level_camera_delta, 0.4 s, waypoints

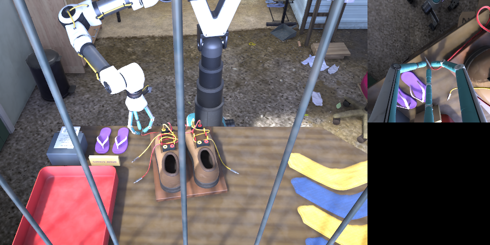R -201 1016 934, 0 100 0, 42 0 -91, 15, tips 0 -14 200, 12 7 199, -12 7 200. Base. Camera 1835, -1 72 69, 100 2 0

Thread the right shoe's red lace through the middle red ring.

R500510499500499500501t500499500i501500501m500500500 B500500500
